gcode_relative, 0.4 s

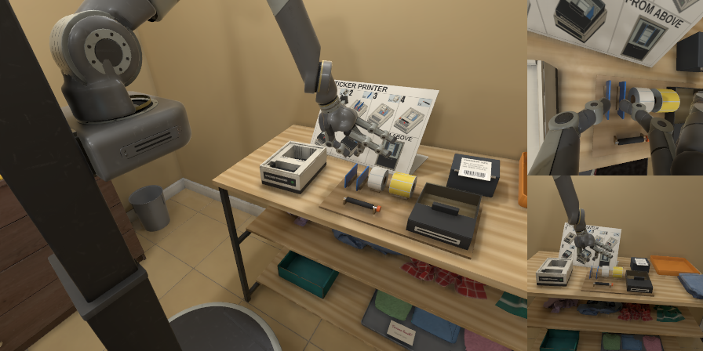R 653 -191 127, 35 -21 -91, 9 -96 26, 13, tips 0 -20 176, 30 125 157, 0 17 178, -30 125 157. Base. Camera -122 -580 572, 59 62 -52, 67 -73 -11

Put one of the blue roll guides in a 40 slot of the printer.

G91 G1 X-13.6 Y-1.0 Z-37.5 A-0.4 B0.3 C-0.5 S13.9
